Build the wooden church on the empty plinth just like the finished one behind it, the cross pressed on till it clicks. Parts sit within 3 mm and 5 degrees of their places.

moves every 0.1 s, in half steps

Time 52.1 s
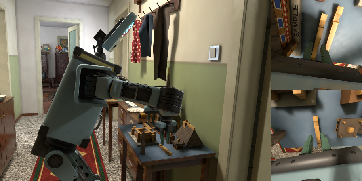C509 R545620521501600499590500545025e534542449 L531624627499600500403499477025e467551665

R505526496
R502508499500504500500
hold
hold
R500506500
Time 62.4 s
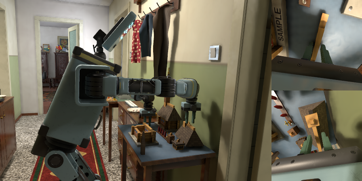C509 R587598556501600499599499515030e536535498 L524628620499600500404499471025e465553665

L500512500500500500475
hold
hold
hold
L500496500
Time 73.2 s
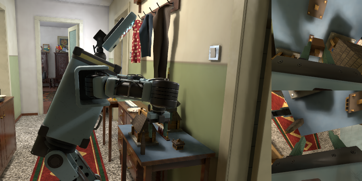C509 R533602508501600499595499530072e526532433 L548598557500600500406500465033e501542617

R588498567e539494571 L424410535500504503500
R597504575e540496582 L417418536500504503500
R599508579e537504592 L414422538501504502500
R593528573e530520589 L409426539501504502500
R584546565e522530585 L411426538498504501500
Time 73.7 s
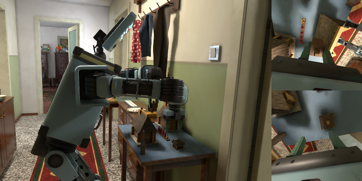C509 R558604527501600499595500530072e536533455 L526575567500600500405500469033e494531636

R557558540e514534559 L417446536500504503500e469466552
R529554519e505528531 L426470531e469458545
R508536504 L451504518e480478527
L480526507
L494526502
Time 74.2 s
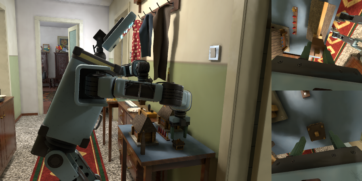C509 R566615533501600499595499530072e538539464 L511571573499600500405499470033e488525646

L500510500
hold
hold
R500506500 L499506498
R502514499 L497512500
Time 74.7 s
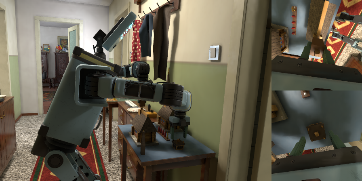C509 R566615533501600499595499530072e538539464 L511572573499600500405499470033e488526646

R500530500 L498516501
R500542500 L500518500
R500540500 L500520500
R500530500 L500520500
R502518499 L500512500
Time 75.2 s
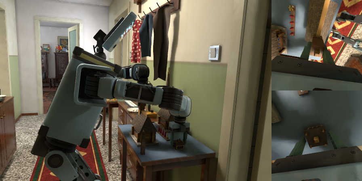C509 R566624533501600499595499530072e538544466 L510577573499600500405499470033e488529646

R499512498503500500460 L500504500500500500515
R500504500503500500460
R500502500500500500460
R500500500500500500460
R500496500500500500490 L500496500
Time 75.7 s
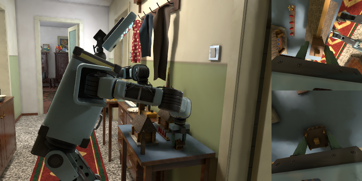C509 R566625532501600500595499530057e537545465 L510578573499600500405499470048e488530646

R500478500500500500490 L500476500
R498452501500500500490 L503452500
R490420503 L502438503
R478398504 L504446512500504500500
R463388507 L511482539500516500500
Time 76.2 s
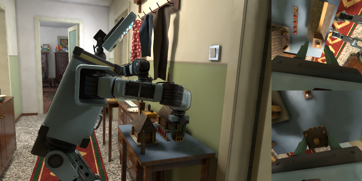C509 R564610533501600500595498530057e538537462 L511566574499600500404499471048e488524646

R448394511e499440488 L524524567500528500476
R430404516498500501500 L534558584500542500500e458538555
R419416517 L544574584500554500500e461542545
R412424522 L559582568502560499500e478544524
R410432529498500501500 L577586548502560499500e498544501
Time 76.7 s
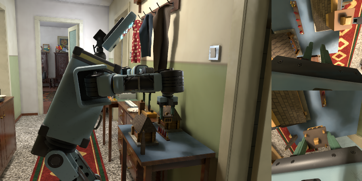C509 R545584537502600500595498530057e537523461 L521581594499600500401499512024e479533657

R412432542 L589586524500560500500e519540479
R417432553 L592590507499560498500e532538462
R426430564 L579600499500560497500
R434430573 L558606498500556497500
R442432580 L530592498499538498500
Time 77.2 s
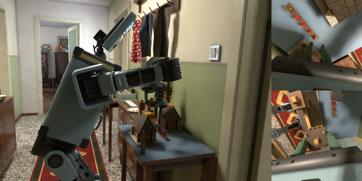C509 R524566553502600500595498530057e536511477 L542607597499600500421499561024e486545648

R448438585 L513564498499518498500
R453456581 L505534496500508497500
R460478571
R476508545 L500502497500500500500
R490528520 L499500498
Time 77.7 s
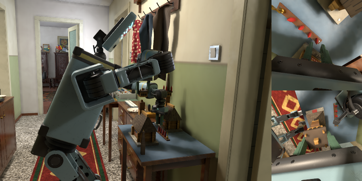C509 R512557572502600499595499530057e532505497 L544616597500600500427500568024e486549646

R498524504
hold
hold
R500500500
L500502500
R500504500 L502508499
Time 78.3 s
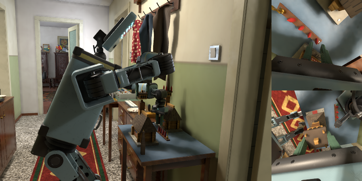C509 R512560572502600500595499530057e533507498 L543616597499600500427500568024e486549646

R500510500500502500500 L502516499
R500516500 L500532500
R498518501 L500544500
R498518501 L500544500
R500518500 L500532500
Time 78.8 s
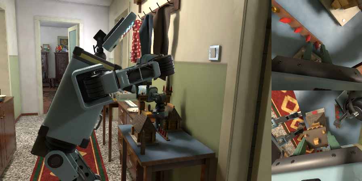C509 R512564573502600500596498529057e533509498 L544624597499600500427500568024e486553645

R500512500e500500500 L500520500
R500506500500500500515 L500510500500500500476
L500504500
hold
hold
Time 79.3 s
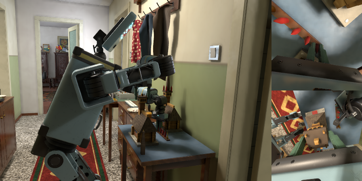C509 R512566573502600500596498529072e533509498 L544627597499600500427500568011e486555644

R500496500 L500496500
R500478500 L500476500
R502456499 L500446500
R502440493 L494410505
R508440484 L484384509
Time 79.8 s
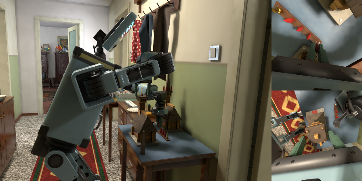C509 R512557572501600500596499529072e532505497 L543616597500600500427500568011e486549647

R525474460 L471378518
R542512432500500500460 L457382526
R553542417498500501460 L440396536
R557556419498500501460e516532414 L427404543
R563570434 L418406540
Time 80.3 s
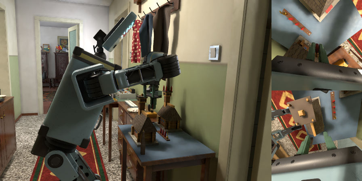C509 R523561555501600500596499529035e536509479 L530586605500600500427500568011e476535660

R568578458 L416406527e447452543
R574582496 L430402492e473448520
R572580531 L450402455e507446490
R565574559 L473410423
R557574575 L492420404e555436440
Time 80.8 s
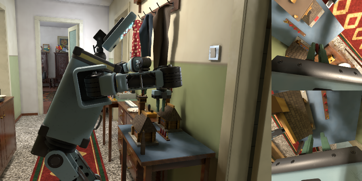C509 R542582556500600499596500529024e539522479 L514560600500600500427500568011e473522662

R549582573 L499438400e552428432
R542592564 L500460408
R528602549 L500496438
R520600535 L502524472
R511586522 L501526492
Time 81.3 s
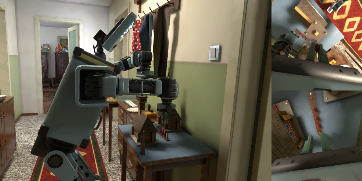C509 R552607570500600498596500529024e537537496 L514554580499600500427499568011e483512649

R503562510
R500528503
hold
hold
hold
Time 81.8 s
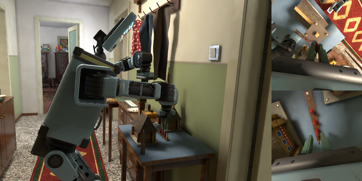C509 R552616571501600499596499529024e536542498 L514555580499600500427500568011e483513649

R501508502502500499500 L500506500
R501516502 L498512501
R500532500 L498516501
R500544500 L500516500
R502544499 L500514500
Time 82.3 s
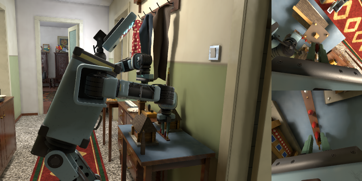C509 R552623571501600499596499529024e535546499 L514558580499600500427500568011e484515649

R502532499 L500512500
R500518500 L500508500
R498512501
hold
hold
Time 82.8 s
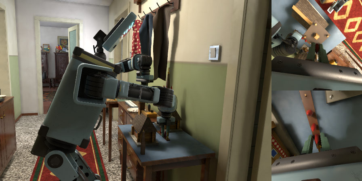C509 R553627571502600499596499529024e535549500 L514559580499600500427500568011e484516650

hold
R502500499500500500476 L500502500500500500513
hold
hold
hold
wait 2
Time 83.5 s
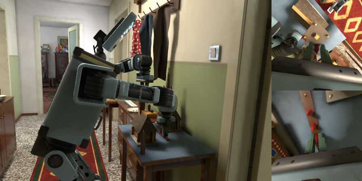C509 R553627571502600499596499529011e535549500 L514560580499600500427500568024e484516650

R500486500 L500486500
R498462501 L500462500
R498428494 L502438503
R493400480e515436467 L506420508500502500500e490450493
R489388461 L515442524500506500500
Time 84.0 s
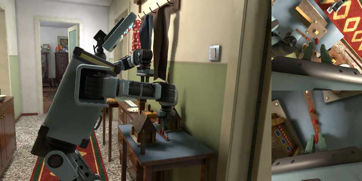C509 R552613569502600500596498529011e537540496 L515547581499600500427500569024e482509648

R482392439 L529494543500512500500
R478408419 L542548558501516502500e484516529
R478418405 L552582561501520502500e487532527
R472424397 L560598548502522499500e502552516
R467430398 L566606523502524499500e521558495
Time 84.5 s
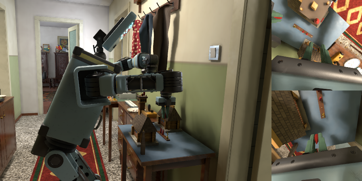C509 R546588548502600500596498529011e539525471 L526559594499600500439499579024e480515654

R457424417 L572608500502524499500
R445414451 L569606479499524498500
R438410500 L562610472499524498500
R438418550e498444551 L548620475500524500500
R442430584 L533622481499524498500
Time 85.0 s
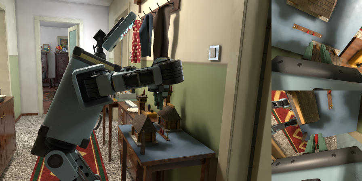C509 R532566541502600500596498529011e536512464 L543590591498600500458499591024e489531644

R449436599 L522624489499522498500
R451444603 L511614492500518497500
R454454600 L505588494500510497500
R465474578 L502552496
R479506545 L499522498
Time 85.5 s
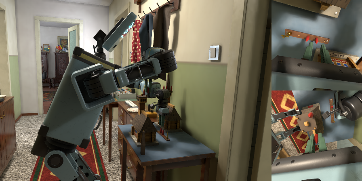C509 R520552566501600499596499529011e533503491 L546615589499600500470500595024e491545640

R491520519 L499506498500500500500
hold
hold
hold
hold
R500506500 L502506499
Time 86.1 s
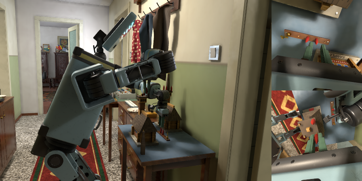C509 R518555569501600500596499529011e533504493 L546616589499600500470500595024e491545640

R502512499498498501500 L502516499
R502514499 L500532500
R501514502500500500500 L500544500
R500514500 L502542499
R500514500 L500534500
